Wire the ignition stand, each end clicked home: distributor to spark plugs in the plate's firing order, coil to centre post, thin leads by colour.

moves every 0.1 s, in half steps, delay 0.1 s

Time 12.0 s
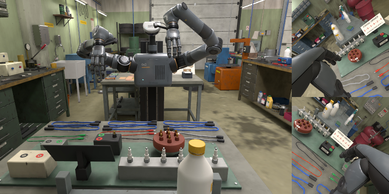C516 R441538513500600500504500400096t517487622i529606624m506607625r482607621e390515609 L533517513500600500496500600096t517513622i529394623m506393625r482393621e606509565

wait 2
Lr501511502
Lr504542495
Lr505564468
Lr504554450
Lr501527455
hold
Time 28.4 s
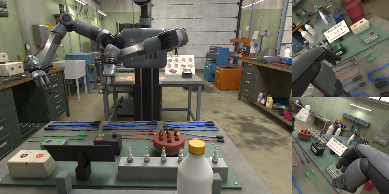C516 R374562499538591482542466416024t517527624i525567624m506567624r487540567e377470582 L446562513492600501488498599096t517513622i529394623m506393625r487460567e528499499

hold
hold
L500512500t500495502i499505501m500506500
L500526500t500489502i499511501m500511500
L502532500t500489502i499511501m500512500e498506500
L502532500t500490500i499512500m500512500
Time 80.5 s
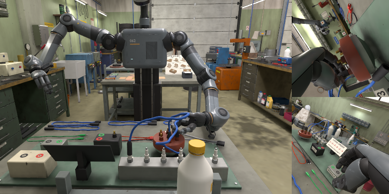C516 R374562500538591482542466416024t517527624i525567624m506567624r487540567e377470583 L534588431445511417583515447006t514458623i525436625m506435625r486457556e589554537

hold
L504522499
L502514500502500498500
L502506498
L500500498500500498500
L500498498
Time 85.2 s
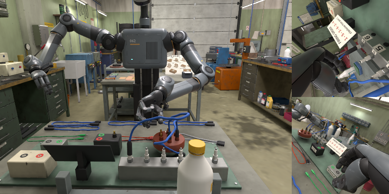C516 R374562499538591482542466416024t517527624i525567624m506567624r487540567e377470582 L508569410525535410597491524028t517476624i526431625m506431624r487460567e581547522

L509514463534490489500
L508514468535492491500
L508512472533494493500
L507512476529494494500
L508512480522496496500
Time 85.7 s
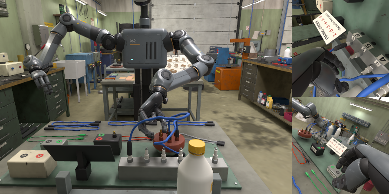C516 R374562499538591482542466416024t517527624i525567624m506567624r487540567e377470582 L511574401537557426593474526028t517476624i526431625m506431624r487460567e575531508

L505510487512498500500
hold
hold
L500498500
hold
L502504491
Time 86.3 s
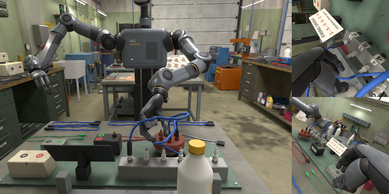C516 R374562499538591482542466416024t517527624i525567624m506567624r487540567e377470582 L512575399538562431592471526028t517476624i526431625m506431624r487460567e571527504

L506514478
L508522470
L512524471
L510516480
hold
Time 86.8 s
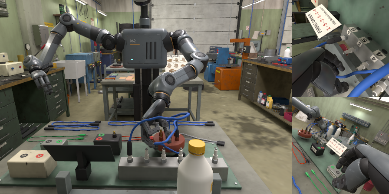C516 R374562499538591482542466416024t517527624i525567624m506567624r487540567e377470582 L514580393538562431592471526028t517476624i526431625m506431624r487460567e566527503

hold
L500500502
hold
Lt500494500i499506500m500505500
hold
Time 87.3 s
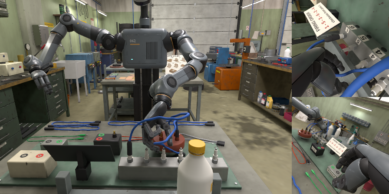C516 R374562499538591482542466416024t517527624i525567624m506567624r487540567e377470582 L514580392538562431592471526028t517475624i526431625m506431624r487460567e565527503

Lt500494500i499507500m500505500
Lt500495500i499507500m500505500
Lt500495500i499507500m500505500
Lt500495500i499507500m500505500
Lt500495500i499507499m500505500
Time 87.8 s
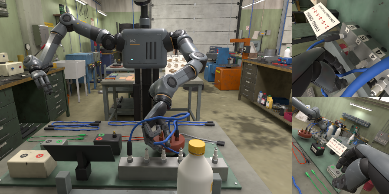C516 R374562499538591482542466416024t517527624i525567624m506567624r487540567e377470582 L514580392538562431592471526010t517467624i524442625m506439625r487460567e565527503

Lt500495500i499507499m500505500
Lt500495500i499507499m500505500
Lt500494500m500505500
Lt500493499i500505499m500506499
Lt500497498i500502499m500506499
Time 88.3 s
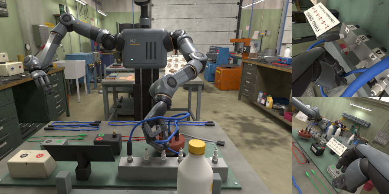C516 R374562499538591482542466416024t517527624i525567624m506567624r487540567e377470582 L514580392538562431592471526001t517464625i524448625m506445625r487460567e565527503

Lt500497498m500507499
Lt500495498i500503499m500504499
Lt502479494i499507497m500505496r500500499
Lt504466487i499513494m500510493r500500497
Lt505458479i498519491m500514490
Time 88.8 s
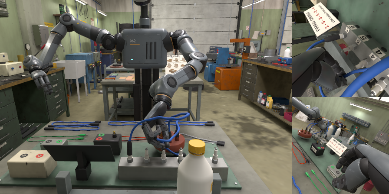C516 R374562499538591482542466416024t517527624i525567624m506567624r487540567e377470582 L514580392538562431592471526000t517464625i524451625m506451623r487460566e565527503

Lm500513492r500500497
Lt506461480r500500497
Lm500509495r500500497
Lr500500497
Lr500500497
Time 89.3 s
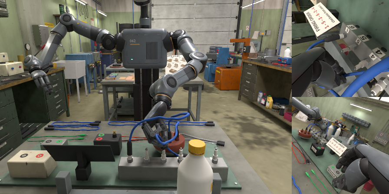C516 R374562499538591482542466416024t517527624i525567624m506567624r487540567e377470582 L514580392538562431592471526000t517460624i524450625m506455621r487460561e565527503

hold
Lr500499497
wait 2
L498494502497504496500r500499499
L497484507496512489500
L497484507495512487500r500499499
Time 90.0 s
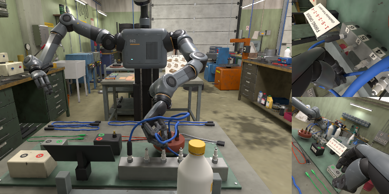C516 R374562499538591482542466416024t517527624i525567624m506567624r487540567e377470582 L514579392538560430592470524000t517460624i524450625m506455621r487458557e565527503

L499490504496506493500
hold
hold
hold
hold
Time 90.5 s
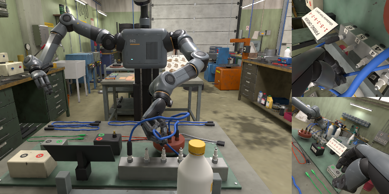C516 R374562499538591482542466416024t517527624i525567624m506567624r487540567e377470582 L514578393538557427592466521000t517460624i524450625m506455621r486457556e567526503

hold
L497490505496508493500
L494478509491514486500
L493470516486516482500
L494470520485516485500
